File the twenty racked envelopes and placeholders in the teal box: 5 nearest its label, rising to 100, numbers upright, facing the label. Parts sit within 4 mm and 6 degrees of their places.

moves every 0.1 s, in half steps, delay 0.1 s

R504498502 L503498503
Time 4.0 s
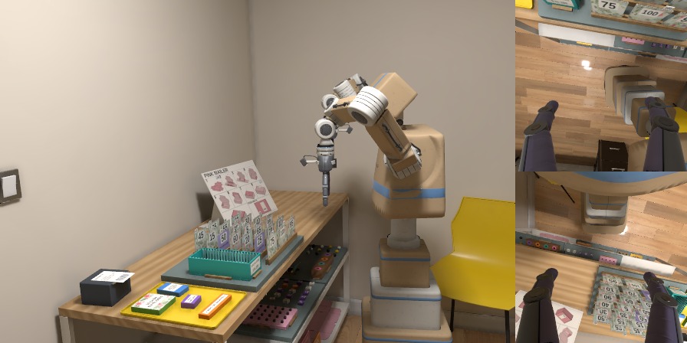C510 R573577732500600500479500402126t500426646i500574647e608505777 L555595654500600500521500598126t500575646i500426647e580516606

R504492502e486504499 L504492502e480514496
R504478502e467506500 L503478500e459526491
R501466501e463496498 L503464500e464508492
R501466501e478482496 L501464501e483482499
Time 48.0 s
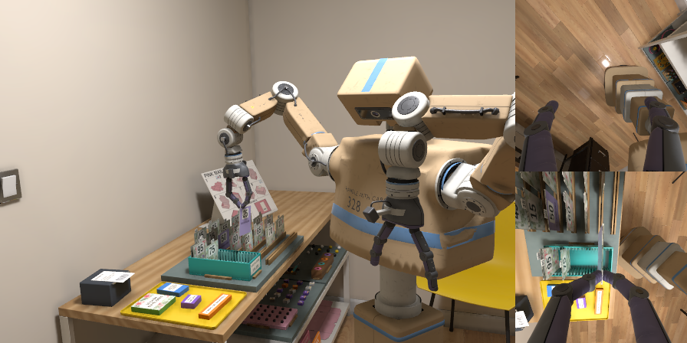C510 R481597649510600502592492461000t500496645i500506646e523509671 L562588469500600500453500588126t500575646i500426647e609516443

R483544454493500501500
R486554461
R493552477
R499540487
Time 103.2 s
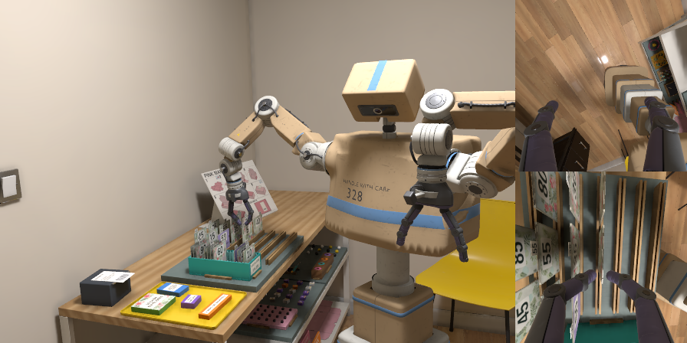C510 R481629706514598513591492460014t500485646i500515646e512522703 L587588499501600500437500578126t500575646i500426647e638516482

hold
hold
Rt500505500i500495500
hold
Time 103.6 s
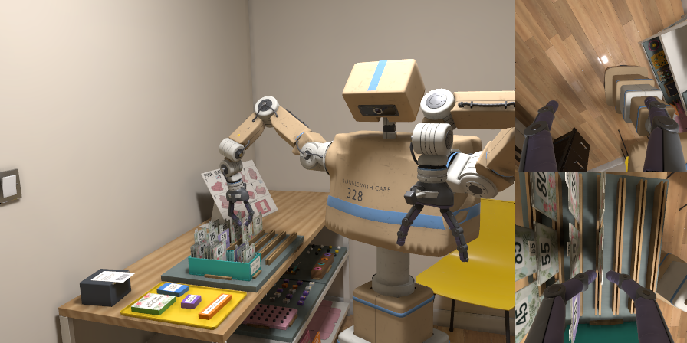C510 R481629706514598513591492460014t500485646i500515646e512522703 L587588499500600500437500578126t500575646i500426647e638516482

Rt500505500
Rt500505500i500495500
Rt500505500i500495500
Rt500504500i500495500
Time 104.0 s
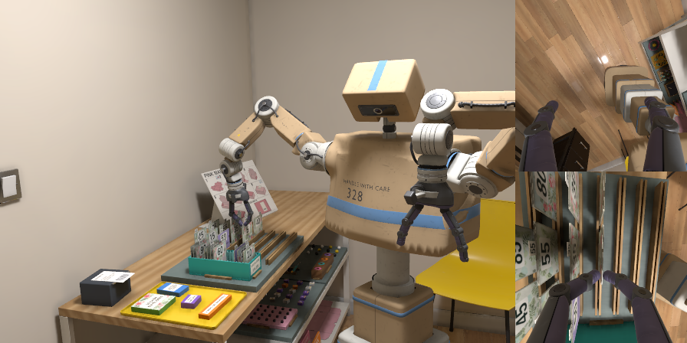C510 R481629706514598513591492460001t500492646i500509647e512522703 L587588499500600500437500578126t500575646i500426647e638516482

Rt500501500i500499500
R503496500t500510495i500485493
R503492500t500519489i500472483
R503480500t500525484i500464475
R501464499i500466476
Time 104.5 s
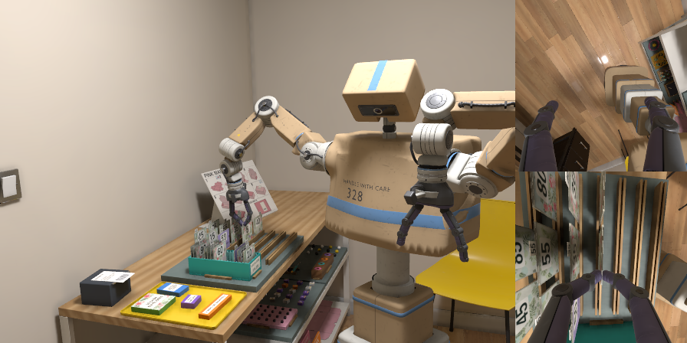C510 R481629706514598513591492460000t500495646i500507646e512522703 L587588499500600500437500578126t500575646i500426647e638516482

R501438499t500524485i500465476
R503418492
R510414469499500501500
R514422441496500501500e533464489
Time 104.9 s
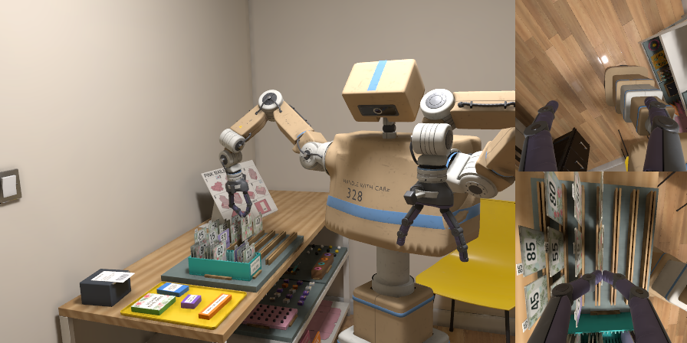C510 R481618705513598513591493460000t500496645i500506646e516515700 L587588499501600500437500578126t500575646i500426647e638516482

R520440417493500501500e526482498
R520460406493500501500e511490498
R524468398494500500500e501500501
R524468398493500501500e491508502
